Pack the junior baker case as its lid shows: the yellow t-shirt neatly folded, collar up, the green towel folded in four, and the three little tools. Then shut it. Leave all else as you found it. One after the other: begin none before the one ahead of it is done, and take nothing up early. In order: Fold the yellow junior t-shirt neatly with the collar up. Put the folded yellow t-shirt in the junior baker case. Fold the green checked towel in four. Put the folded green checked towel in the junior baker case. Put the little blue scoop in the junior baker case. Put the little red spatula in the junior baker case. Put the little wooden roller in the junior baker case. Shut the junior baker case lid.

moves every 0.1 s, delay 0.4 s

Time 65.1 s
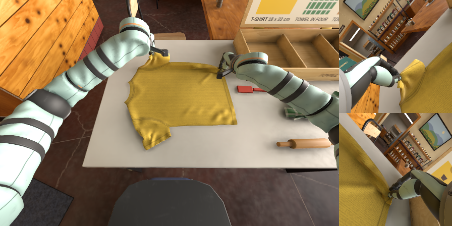C563 R559605360500595531497469595000t513532606i518543606m505542605e612573272 L482589362501597525498525403000t515459602i516452605m504460602e422573289 E500546

R499499495505500500500 L499502484504498499500t503484491
R499500495504500500500 L499503484503498499500t503490494i497511494
R499499496503500500500 L500504484503498499500i498507496
R500499496503500500500 L500505486503498500500i498508496
L500503492t504492495
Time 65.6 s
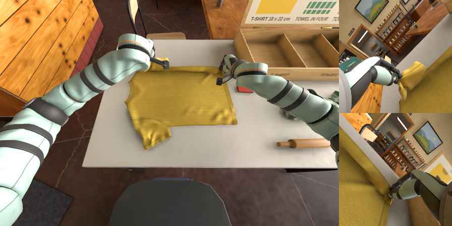C563 R559605358500592540498460591000t513532606i518543606m505542605e614576268 L483588353501594533502533406000t513448597i519462601m503462601e418578286 E500546

Lm501501500
hold
Lt503494497i498506497
Lt501501502i499501499m500499501
Lt499508505i500497500m499496502
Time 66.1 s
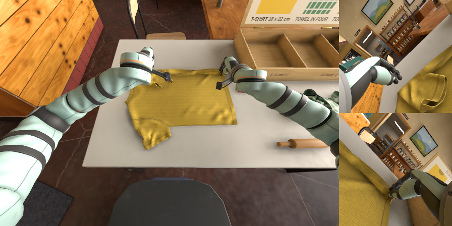C563 R559605357500589545498455589000t513532606i518543606m505542605e615578266 L483591347501593538505538407000t512448597i518463601m503463601e417583283 E500546

L499498498t498511506i500495500m499495502
L499499497499500500500t498520508i501490501m499490503
L499501496497499500500t498529508i502482503m498480504
L499502496496499500500t498534507i503480503m499477504
L499502495495500500500i503480504m499479504
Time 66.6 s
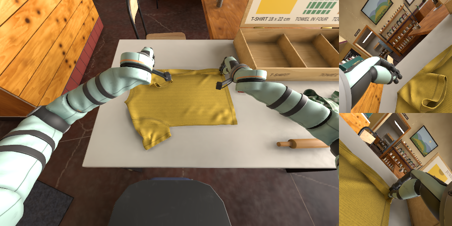C563 R559606357500590545498455589000t513532606i518543606m505542605e615578266 L483591347500593537505537407000t513449598i519460602m504462601e417583283 E500546

L499503493494499500500t499522502i501488501m501489501
L499503492494499500500i499495500
L499504491493499500500t501504499i498498500
L499505491492498500500i497500500
L499505492492498500500i498500501
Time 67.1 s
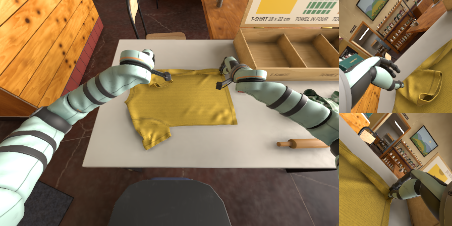C563 R559606357500590545498455590000t513532606i518543606m505542605e615578266 L482592345500595531506531405026t511479606i522439604m502440605e418584282 E500546

L499504493493499500500
L498503494495499500500
L499502494496499499500t501499499i499501500
L499501495496499499500t501499500
L499500497497500500500
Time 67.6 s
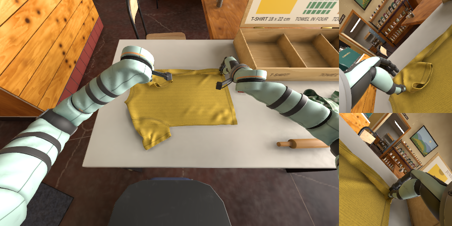C563 R559606357500590545498455590000t513532606i518543606m505542605e615578266 L482596340500599517508517402035t511485605i519436605m503437605e421586282 E500546

L499499498
hold
hold
hold
hold
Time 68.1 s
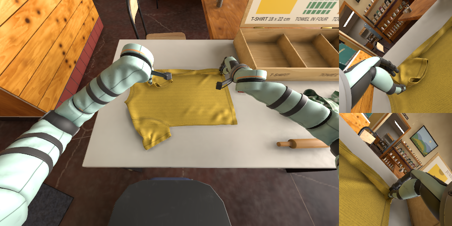C563 R559606357500590545498455590000t513532606i518543606m505542605e615578266 L482597338500599510509510401034t512484605i518437605m503437605e422587282 E500546

hold
L500499500
hold
L500498500
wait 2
L500500499499500500500t500498500i500501500m500502500
L501502499498500500500t501496499m500501500
L502504499497500500500t501492499i500504500m500502500
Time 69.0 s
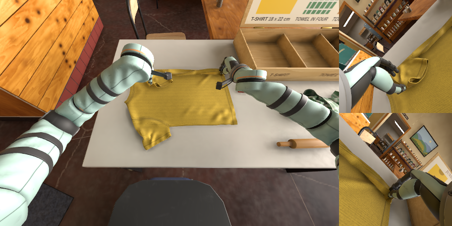C563 R559606357500590545498455590000t513532606i518543606m505542605e615578266 L482597338500599510509510401034t512484605i518437605m503437605e422587282 E500546

L502506499497499500500t500499500i499500500m500501500
L503508499496499500500t500502500i500501500
L503510499495500500500
L501511500496500500500
L500511500498500500500
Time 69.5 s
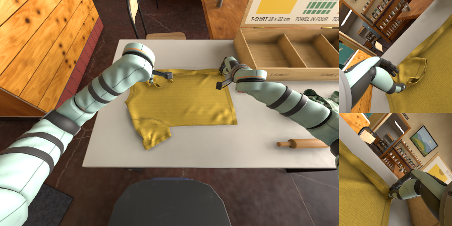C563 R559606357500590545498455590000t513532606i518543606m505542605e615578266 L482599338500600507509507401028t513480604i518439605m503439605e423587282 E500546

L500510499
L500508499
L500506500
L500505499
hold
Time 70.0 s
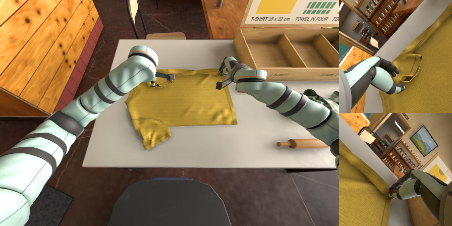C563 R559606356500590545498455590000t513532606i518543606m505542605e615578266 L484605339500600500510500401030t513482604i518439605m503439605e425589282 E500546

L499499499
hold
hold
hold
Lt500498500i500502500m500503500
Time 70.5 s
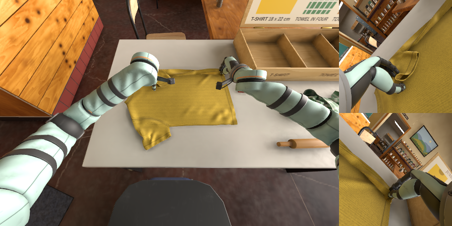C563 R559606356500590545498455590000t513532606i518543606m505542605e615578266 L484609339500600500510500401030t513482604i518439605m503439605e424590280 E500546

Lt500496500i500504500m500505500
Li500504500
Lt500496500i500504500m500505500
Lt500497500i500504500m500505500
Lt500497500i500504500m500505500
Lt500497500i500505500m500505500
Lt500496500i500505500m500505500
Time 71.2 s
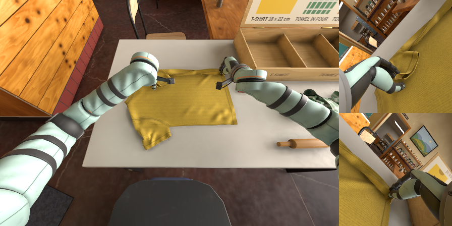C563 R559606356500590545498455590000t513532606i518543606m505542605e615578266 L484609339500600500510500401022t513478604i518443605m503444605e424590281 E500546

Li500505500m500505500
Lt500496500i500505500m500505500
Lt500496500i500505500m500505500
Lt500496500i500505500m500505500
Lt500496500i500506500m500505500
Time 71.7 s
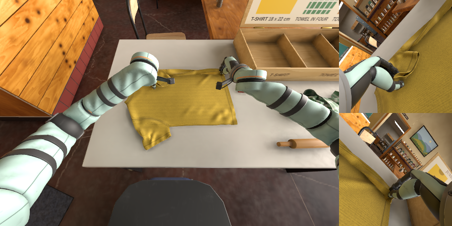C563 R559606356500590545498455590000t513532606i518543606m505542605e615578266 L484609339500600500510500401010t513474604i518450605m503451605e424590281 E500546

Lt499496500i500506499m500506500
Lt499495500i500506499
Lt500494499
Lt500496499i499502499
Lt501491497i499506498m501504498
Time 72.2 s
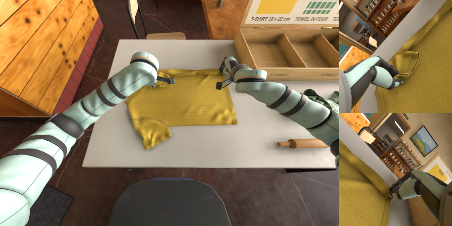C563 R559606356500590545498455590000t513532606i518543606m505542605e615578266 L484609339500600500510500401000t513469605i518456606m503458606e424590281 E500546

Lt501486495i498509496m501506496
Lt501483494i498511496m501507496
hold
hold
hold
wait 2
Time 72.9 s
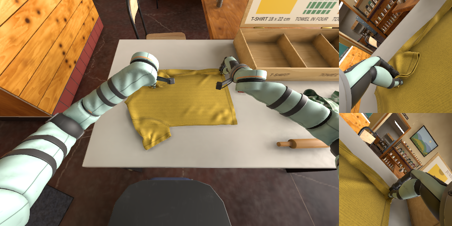C563 R559606356500590545498455590000t513532606i518543606m505542605e615578266 L484609339500600500510500401000t512469605i516458605m504461606e424590281 E500546

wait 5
R500498498501500500500 L499497497501500500500
L499496496502500500500
R499498497502500500500 L500495495503500500500
R499498497 L500494495504500500500
R500499497502500500500 L499494494505499500500e495499499
R500499496503500499500 L499493492505499500500
R499499495504500499500 L499494491506499500500
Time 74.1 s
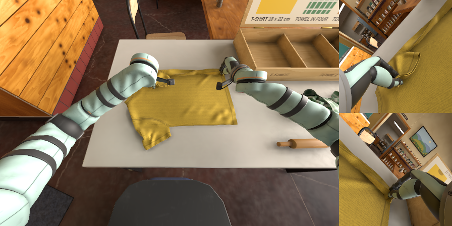C563 R559605356500589546498454589000t513532606i518543606m505542605e615578265 L484609338500600502510502401000t512469605i516458605m504461606e424590280 E500546

R500499495504500500500 L499495490507499500500
R500499496503500500500 L499496489507500500500
R500499495503500500500 L499497488507499499500
R499500495504500500500 L498499488507499499500
R499499496 L499499488507499500500
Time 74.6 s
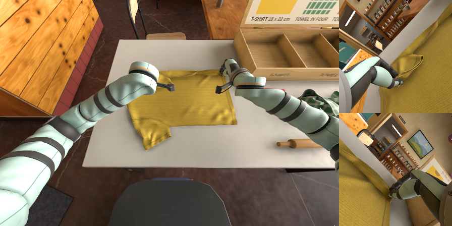C563 R559606355500586550497450586000t513532606i518543606m505542605e616580263 L484606335500599513511513401000t512469605i516458605m504461606e422591279 E500546

R500499496503500500500 L499499488506499500500
R500499496 L499499489506499499500
R500499496502500500500 L499500491505499500500
R500500497502500499500 L499500493504499500500
R500500498 L499500494503499500500
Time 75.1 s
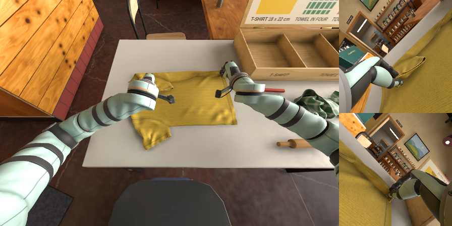C563 R559606353500583555497445583000t513532606i518543606m505542605e616582261 L484605329500597526513526404000t512469605i516458605m504461606e420595275 E500546

R499499498501500500500 L499500495502500500500
R499498498
hold
hold
hold
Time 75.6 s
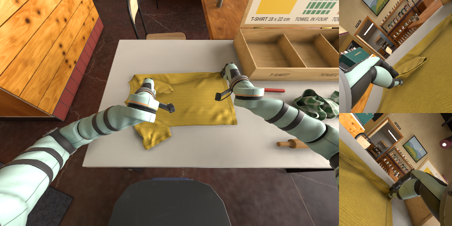C563 R559607352500582558497442582000t513532606i518543606m505542605e617584259 L483606326500594533515533407000t512469605i516458605m504461606e418598271 E500546

hold
R500499498 L499499498
R500499497501500500500 L499499498501500500500
R500499496 L500499497502500500500
R500499495501500500500 L500500497
R500500494502500500500 L500500497501500499500
R500500494 L499500496502499499500
R500499495
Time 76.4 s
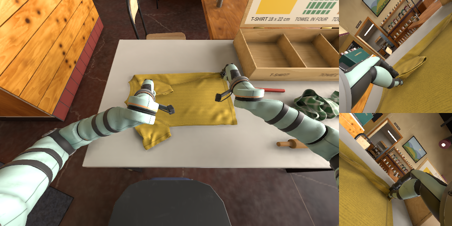C563 R559607351500581559497441581000t513532606i518543606m505542605e617584258 L483606325500594534514534407000t512469605i516458605m504461606e418598271 E500546

R500499497
R500499498501501500500 L500499498
hold
L499499499
hold
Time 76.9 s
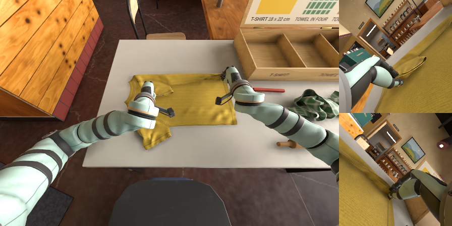C563 R559607349500580560497440580000t513532606i518543606m505542605e618585256 L483607324500593537515536408000t512469605i516458605m504461606e417599270 E500546

hold
hold
Rt504534483i498480490 Lt502484494
Rt503524489i499488494m499496497 Lt502490496i501504498m499500498
Rt501505497i500503499m499507500 Lt501502498i502491501m499487501
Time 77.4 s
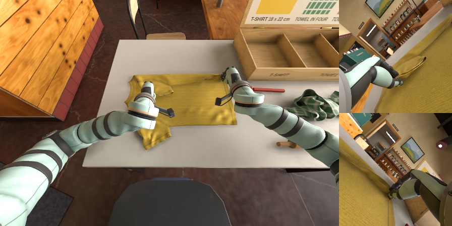C563 R560608349500579561498439579000t513532606i518543606m505542605e618586255 L483607324500593537515536408000t512469605i516458605m504461606e417599270 E500546

Rt500490499i499513500m499511500 Lt500510500i502485501m499484500
Rt500487499i499515500m499513500 Lt500512500i501484501m500486500
Rt500486499i499513499m499511500 Li501489499m500490499
Rt500494500i500505500m500506501 Lt500504500i500496499
Rm500502500
hold
Rm500499500
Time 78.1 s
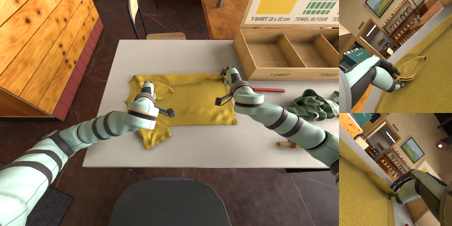C563 R560608349500579561498439579018t513524604i518555606m504554605e617586255 L483607324500593537515536408020t512478605i518444606m503446606e417599270 E500546

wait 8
R499497496499499499500 L500496498e499497504
R499496492498499499500 L500494497498501501500
R499495489497500500500 L499492496497501501500
R499494487497500500500e505492499 L499490496497500500500
R499492488496500500500e505490501 L499489496496500500500
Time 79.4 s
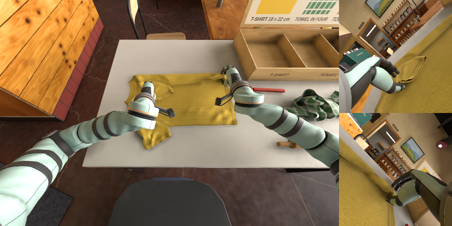C563 R560608348500580561498439580025t513521604i518558606m503558605e618586255 L483607324500593537515536408026t513480605i518442605m503441605e417599270 E500546

R500490490494500500500 L499488497495500500500
R499489490492500500500 L499486499494501500500
R499487491491500500500 L499485500493501501500
R499485492490500500500 L499485500493502501500
R500503502503500500500 L499499500500500500500
